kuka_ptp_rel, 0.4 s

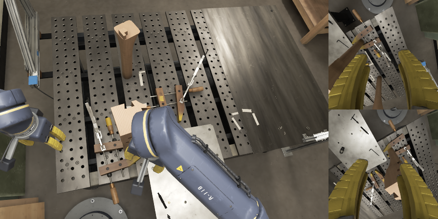R joints 129 33 -88 101 -98 132 -154, 451 -144 587, -5 2 -100, 1 100 2, 63. L joints 122 37 -80 118 -98 128 -124, 392 150 531, -1 0 -100, -25 97 0, 62. Camera 343 -154 1198, 41 3 -91, 37 -92 14

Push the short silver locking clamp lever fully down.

R: PTP_REL {A1 -2.47, A2 2.58, A3 -3.49, A4 -4.89, A5 -0.56, A6 0.55, A7 -2.15}
R: GRIP(23.4)
L: PTP_REL {A1 -7.81, A2 1.72, A3 -5.21, A4 -0.40, A5 -7.70, A6 -6.02, A7 7.42}
L: GRIP(0.0)
